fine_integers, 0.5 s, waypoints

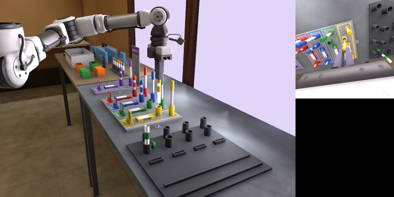R 758 -41 981, -1 -1 -100, -24 -97 1, 9. Base. Camera 147 -703 1239, 60 72 -36, 77 -64 -1
75758,-4059,98104,31102,-3746,-75,857,0,0,0

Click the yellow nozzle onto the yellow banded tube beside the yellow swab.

75757,-4035,97414,31107,-3748,65,0,-4,-1,-1
